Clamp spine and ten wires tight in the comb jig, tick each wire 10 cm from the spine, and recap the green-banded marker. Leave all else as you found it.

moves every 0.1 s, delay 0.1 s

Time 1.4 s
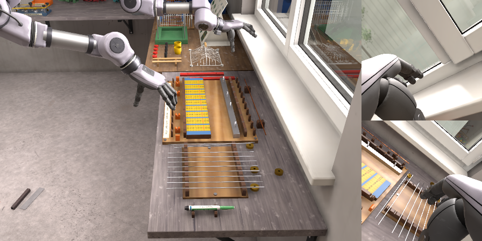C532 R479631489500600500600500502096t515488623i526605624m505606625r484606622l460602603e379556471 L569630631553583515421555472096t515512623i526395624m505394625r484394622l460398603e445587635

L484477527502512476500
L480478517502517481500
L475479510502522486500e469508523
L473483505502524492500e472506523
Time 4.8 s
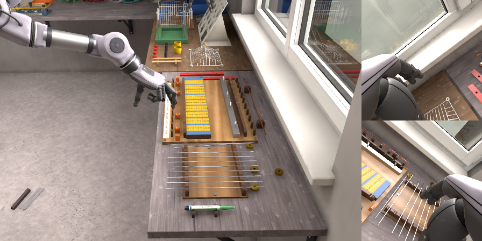C532 R479631489500600500600500502096t515488623i526605624m505606625r489539571l473536568e379556471 L521610689500600500400500498096t515512623i526395624m505394625r484394622l460398603e419585686

Rt500501500i500499500m500499500l500501496
R503498497499504499500t500504501i500496501m500496500
R507496492498510497500t500507501i499493501m500493500
R510494486497515495500t500509501i499491501m500490500l500500499 L500500500
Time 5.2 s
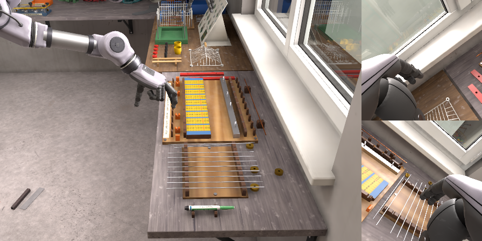C532 R480630488501600499600499497096t515490624i526603625m505604625r489540567l473538560e379557472 L521610689500600500400500498096t515512623i526395624m505394625r484394622l460398603e419585686

R513491482496519493500t500510501i499490500m500489500
R515490481496522493500t500511500i499490500m500489500
R516491481496522493500t500511500i499490500m500489500
R516491481496523493500t500511500i499490500m500489500
